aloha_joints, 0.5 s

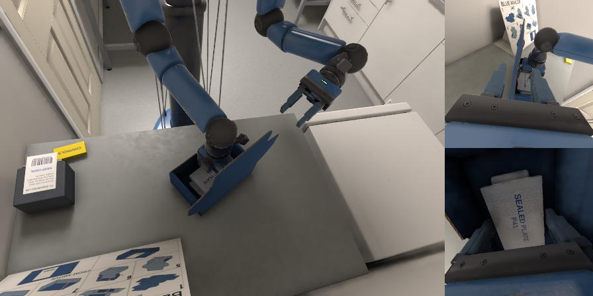R joints -20 22 66 0 -88 83, 535 -49 37, 0 0 -100, 89 45 0, 94. L joints 18 5 106 68 -90 114, 529 142 276, 41 -85 -34, -89 -45 3, 45. Torso joints 839. Base. Camera 846 -206 756, -46 25 -85, 29 95 12
[0.312, 0.079, 1.854, 1.194, -1.572, 1.993, 0.48, -0.351, 0.376, 1.157, 0.000, -1.529, 1.455, 1.00, 0.839, 0.000, 0.000, 0.000]

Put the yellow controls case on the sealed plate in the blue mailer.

[0.311, 0.080, 1.853, 1.194, -1.571, 1.993, 0.48, -0.327, 0.342, 1.455, -0.004, -1.791, 1.469, 0.72, 0.839, 0.000, 0.000, 0.000]
